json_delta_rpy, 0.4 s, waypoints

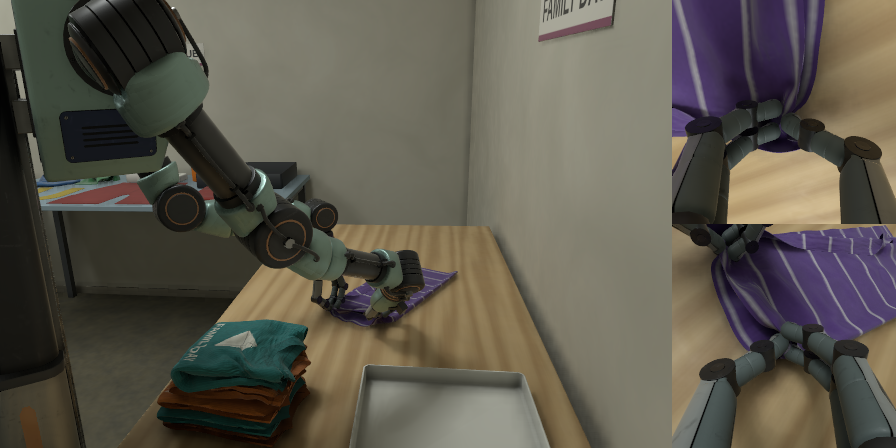R 578 39 37, 22 70 -67, 94 2 33, 0, tips 0 -4 144, 12 5 146, -12 7 146. L 513 161 14, 7 -3 -100, -92 -39 -5, 0, tips 0 6 138, 12 -10 142, -12 -10 142. Base. Camera -15 -889 565, 45 85 -28, 88 -47 -3

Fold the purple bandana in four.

{"right": {"position": {"x": -0.8, "y": -0.1, "z": 0.2}, "thumb": {"thumb_x": 0.0, "thumb_y": 7.7, "thumb_z": -3.4}, "index": {"index_x": 0.0, "index_y": -7.2, "index_z": -3.1}, "middle": {"middle_x": 0.0, "middle_y": -8.8, "middle_z": -4.0}}, "left": {"position": {"x": 4.1, "y": 1.6, "z": 0.2}, "rotation": {"roll": 0.3, "pitch": -0.7, "yaw": 0.0}, "thumb": {"thumb_x": 0.0, "thumb_y": -1.3, "thumb_z": 2.2}, "index": {"index_x": 0.0, "index_y": 4.3, "index_z": 0.9}, "middle": {"middle_x": 0.0, "middle_y": 4.6, "middle_z": 0.9}}, "base": {"forward": 0.0, "left": -0.1, "turn_left": 0.0}}
